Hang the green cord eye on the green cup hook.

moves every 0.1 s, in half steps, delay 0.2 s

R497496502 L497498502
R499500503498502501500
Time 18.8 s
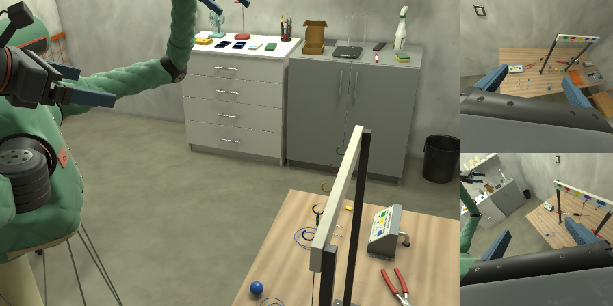C530 R441569418565545561565510424110e323633349 L497579590565548441433499426110e431656688

R505506504498504501494
R516514504496506505500
R529526506494512510492
R543540510494518513500
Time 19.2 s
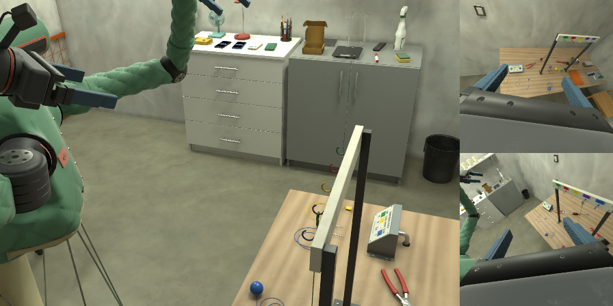C530 R443570418566546560563510423104e323632349 L497579590565548441433499426110e431656688

R556552511490522515490
R564558511488526514500
R572564511489530513491
R577568508489532513500
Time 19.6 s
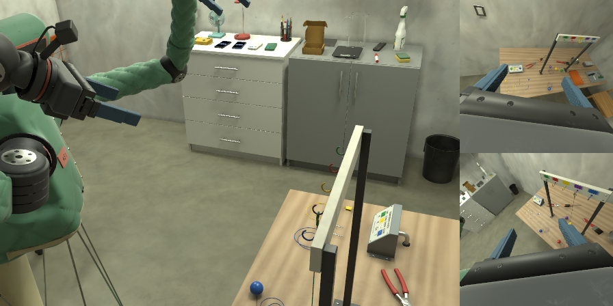C530 R454580420568556548551511415086e322623352 L497579590565548441433499426110e431656688

R577566508490532511491
R577564508491532505500
R579566507492532502490
R580564506494532501500
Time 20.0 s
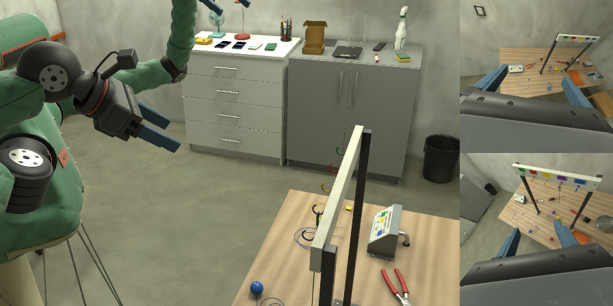C530 R469593421570565529532508405068e323604357 L497579590565548441433499426110e431656688

R579564507493532500491e578420521
R577562505492532495500e593446508
R580560501495532491476e597442515
R581560499496532489500e604436522
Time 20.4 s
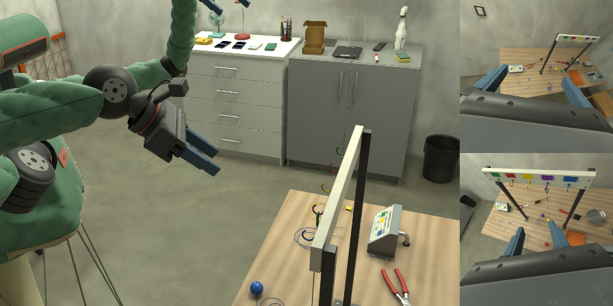C530 R489610423573568506505502400049e333584363 L497579591565548441433499426110e431656687

R580558497495532487500
R579554495495530484500 L493496504
R574550491496528481500
R563540488496524481500
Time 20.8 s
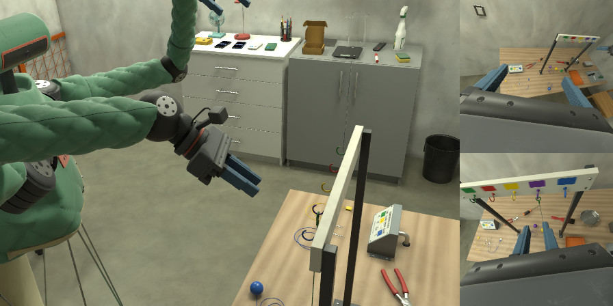C530 R507624422577562485482499402025e353572367 L497579590565548441433499426110e431655687

R550530487497520483500e594524491
R532518488497514488500
R518506494498508492500
R506500499
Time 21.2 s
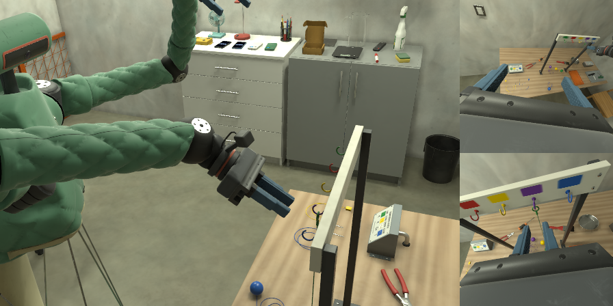C530 R520633419580553472467500406025e373575365 L497579590565548441433499426110e431655687

R500498500499502498500
hold
R498498501
hold
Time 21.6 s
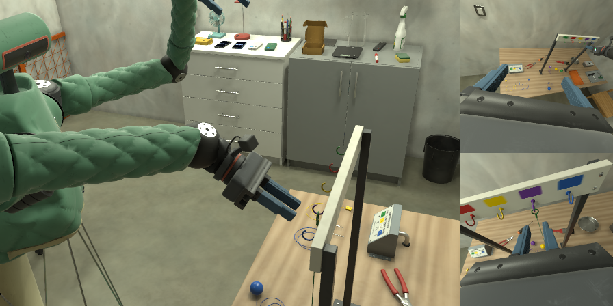C530 R523634418581550468463500407025e377576364 L497579591565548441433499426110e431655688

hold
hold
hold
hold
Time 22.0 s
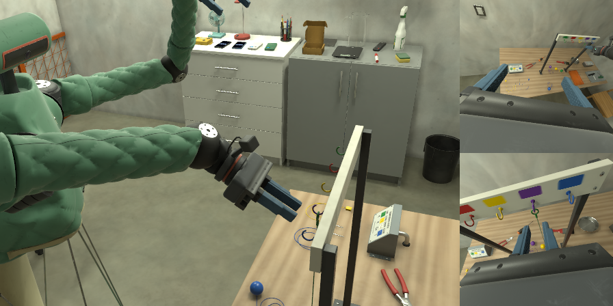C530 R523634418580550468463500407025e378576364 L497579590565548441433499426110e431655688

R495492503
R492492502
hold
hold
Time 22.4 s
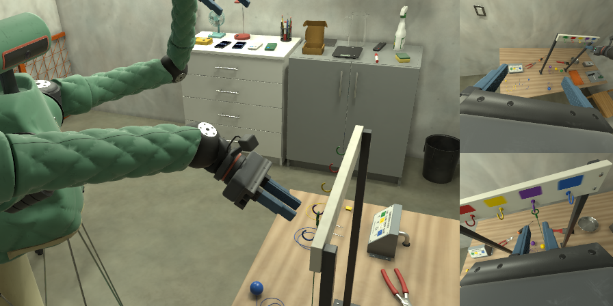C530 R523634418580550468463500407025e377576364 L497579590565548441433499426110e431655688

hold
R502498499
R508502498
R518508492
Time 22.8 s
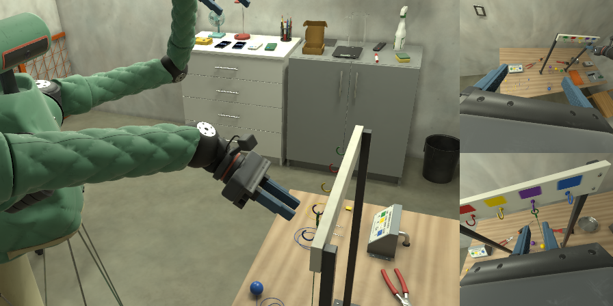C530 R522634418580550468463500407025e377576364 L497579590565548441433499426110e431655688

R527514486e540516497
R530518484e545518497
R530516487e545520497
R521510492502500499500e536516497
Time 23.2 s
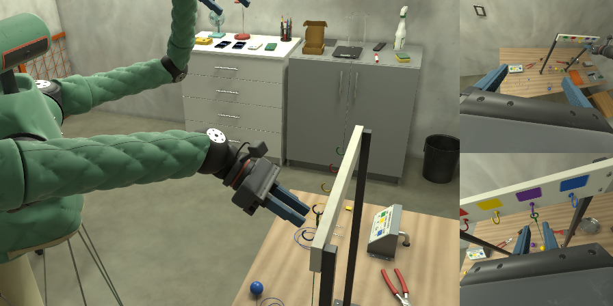C530 R527636416580550468463500407025e381578364 L497579590565548441433499426110e431655688

R510504497
R502498499
hold
hold
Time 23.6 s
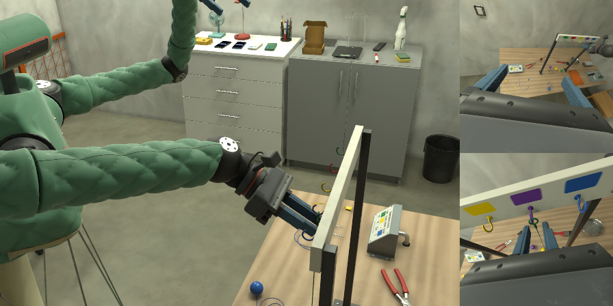C530 R532640414580550469463500407025e385581363 L497579590565548441433499426110e431655688

R497498499499500498475
hold
R497496502
hold
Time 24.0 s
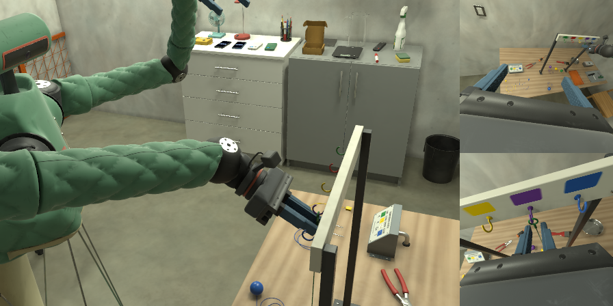C530 R532640414581550468463500407008e385581363 L497579590565548441433499426110e431655688

hold
hold
hold
hold
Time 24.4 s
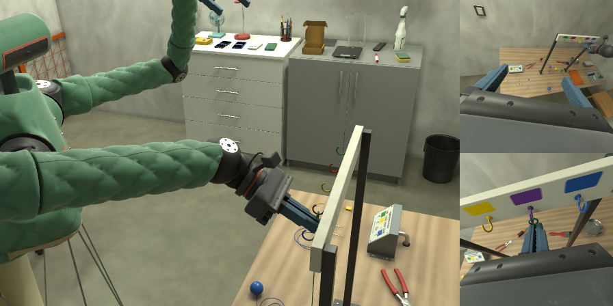C530 R532640414581550468463500407003e385581362 L497579590565548441433499426110e431655688

hold
hold
R496494500500502504500
R494492501503502510500
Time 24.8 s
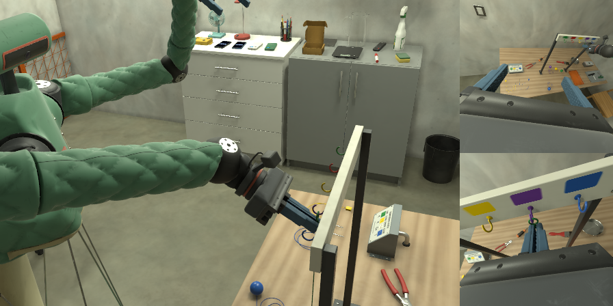C530 R532640414581550468463500407003e385581363 L497579590565548441433499426110e431655688

R490490503506500515500
R489490504508500521500
R489490504509500527500e516462528
R487492505512500532500e522464529
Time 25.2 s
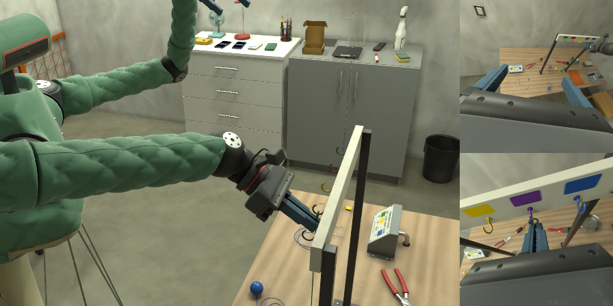C530 R532639414576557469463500407003e385578364 L497579590565548441433499426110e431655688

R487492505513500534500e525476522
R487492505514500536500e531486517
R487494505513500534500e538494513
R487492505513500534500e541498511
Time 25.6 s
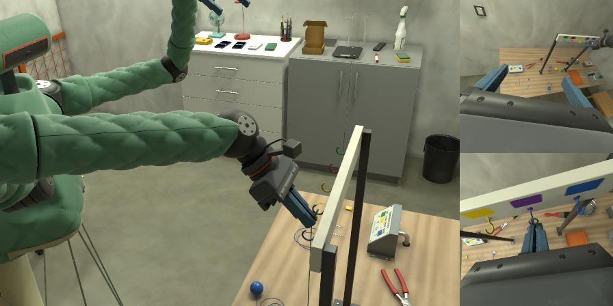C530 R529638415560576475463499407003e386571369 L497579591565548441433499426110e431655688

R487490505513500534500
R487490505513500534500
R487490505513500534500
R489488504515500533500
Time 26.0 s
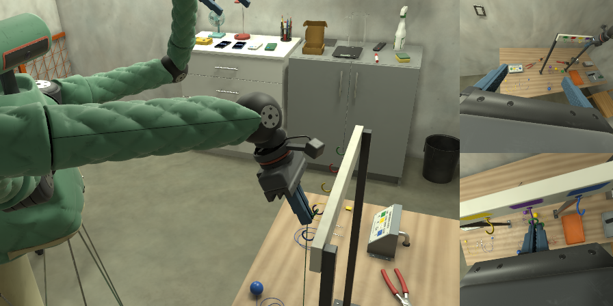C530 R528637415541589483463499407003e391571371 L497579590565548441433499426110e431655688

R489488504513500534500
R489488504513500534500
R490486503513500534500
R490484503513500534500
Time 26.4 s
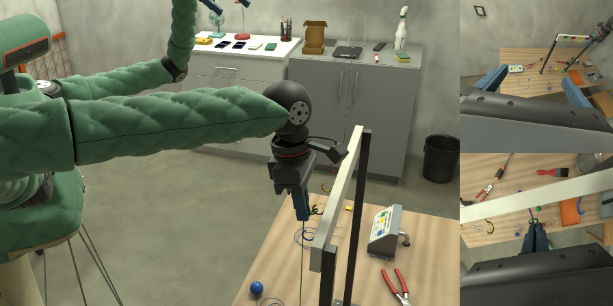C530 R526636416513599494463499407003e398571373 L497579590565548441433499426110e431655688

R490484503513500534500
R491484505512500532500
R493484504510500529500
R496486500510500524500
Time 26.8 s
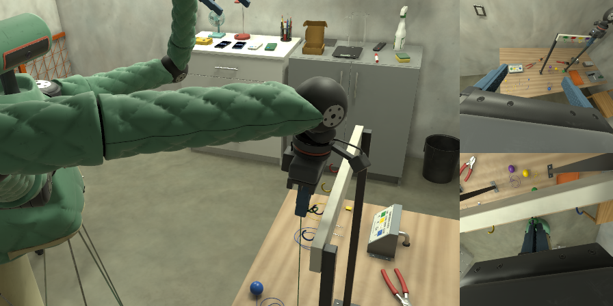C530 R525633417488599505463500407003e408571377 L497579590565548441433499426110e431655688

R498486501507500517500
R498486501503500510500
R496486500500500504500
R496486500
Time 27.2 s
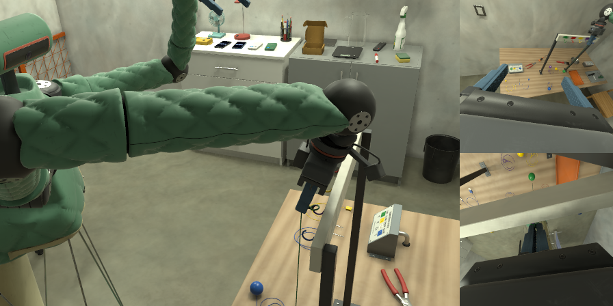C530 R525631417473596511463500407003e415571380 L497579590565548441433499426110e431655688

R497486502
R497484502
R496484505
R494484510
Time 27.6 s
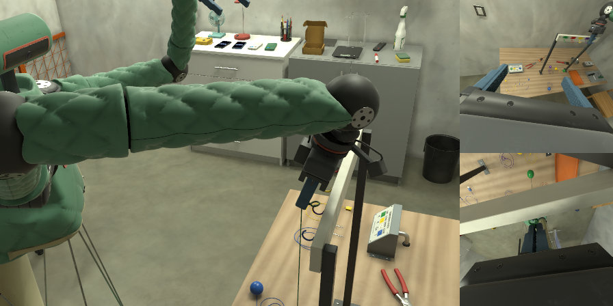C530 R525629417471595511463499407003e416570382 L497579590565548441433499426110e431655688

R496490521
R501494532
R509496546
R514496559
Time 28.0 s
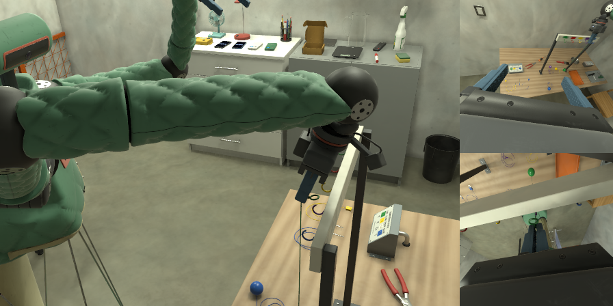C530 R525627420471595511463499407003e416568383 L497579590565548441433499426110e431655688

R517498569 L498498504
R521498574
R524496576
R524494576
